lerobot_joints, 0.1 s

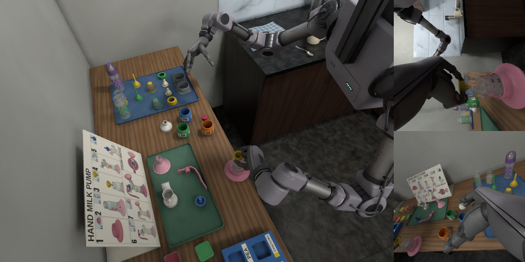R joints 26 38 106 78 -82 45, 552 -277 1073, -13 81 -57, 98 2 -19, 96, tips 15 -12 123, 26 105 124, 5 106 125, -16 106 122, -40 102 103. L joints 1 22 122 87 -80 -111, 442 131 945, 63 -55 -56, 53 82 -22, 17, tips 15 -24 124, 22 -68 125, 5 -45 63, -12 -43 55, -28 -40 50. Torso joints 454. Base. Camera 593 592 1733, 0 -61 -79, -99 8 -7
{"right_j1.pos": 25.9, "right_j2.pos": 38.0, "right_j3.pos": 106.2, "right_j4.pos": 77.6, "right_j5.pos": -82.1, "right_j6.pos": 45.3, "right_grip.pos": 100, "right_thumb_x.pos": 15.0, "right_thumb_y.pos": -12.1, "right_thumb_z.pos": 123.1, "right_index_x.pos": 25.9, "right_index_y.pos": 105.5, "right_index_z.pos": 124.4, "right_middle_x.pos": 5.0, "right_middle_y.pos": 106.4, "right_middle_z.pos": 125.3, "right_ring_x.pos": -16.1, "right_ring_y.pos": 106.2, "right_ring_z.pos": 121.7, "right_little_x.pos": -39.7, "right_little_y.pos": 102.0, "right_little_z.pos": 103.2, "left_j1.pos": 0.8, "left_j2.pos": 21.8, "left_j3.pos": 122.3, "left_j4.pos": 87.0, "left_j5.pos": -79.7, "left_j6.pos": -110.7, "left_grip.pos": 18, "left_thumb_x.pos": 14.9, "left_thumb_y.pos": -23.9, "left_thumb_z.pos": 124.1, "left_index_x.pos": 22.4, "left_index_y.pos": -68.3, "left_index_z.pos": 125.5, "left_middle_x.pos": 5.0, "left_middle_y.pos": -44.6, "left_middle_z.pos": 63.0, "left_ring_x.pos": -11.8, "left_ring_y.pos": -43.0, "left_ring_z.pos": 55.3, "left_little_x.pos": -27.8, "left_little_y.pos": -40.3, "left_little_z.pos": 50.4, "t1.pos": 453.5, "forward.pos": 0.0, "left.pos": 0.0, "turn_left.pos": 0.0}

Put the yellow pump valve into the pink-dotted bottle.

{"right_j1.pos": 25.9, "right_j2.pos": 38.0, "right_j3.pos": 106.2, "right_j4.pos": 77.7, "right_j5.pos": -82.1, "right_j6.pos": 45.3, "right_grip.pos": 100, "right_thumb_x.pos": 15.0, "right_thumb_y.pos": -12.0, "right_thumb_z.pos": 123.1, "right_index_x.pos": 25.9, "right_index_y.pos": 105.4, "right_index_z.pos": 124.4, "right_middle_x.pos": 5.0, "right_middle_y.pos": 106.3, "right_middle_z.pos": 125.3, "right_ring_x.pos": -16.1, "right_ring_y.pos": 106.2, "right_ring_z.pos": 121.8, "right_little_x.pos": -39.7, "right_little_y.pos": 102.0, "right_little_z.pos": 103.2, "left_j1.pos": 0.6, "left_j2.pos": 21.3, "left_j3.pos": 121.8, "left_j4.pos": 86.7, "left_j5.pos": -79.8, "left_j6.pos": -111.3, "left_grip.pos": 3, "left_thumb_x.pos": 17.1, "left_thumb_y.pos": -35.1, "left_thumb_z.pos": 121.9, "left_index_x.pos": 21.5, "left_index_y.pos": -57.3, "left_index_z.pos": 122.4, "left_middle_x.pos": 5.0, "left_middle_y.pos": -44.6, "left_middle_z.pos": 62.9, "left_ring_x.pos": -11.7, "left_ring_y.pos": -43.0, "left_ring_z.pos": 55.3, "left_little_x.pos": -27.6, "left_little_y.pos": -40.4, "left_little_z.pos": 50.3, "t1.pos": 453.6, "forward.pos": 0.0, "left.pos": 0.0, "turn_left.pos": 0.0}
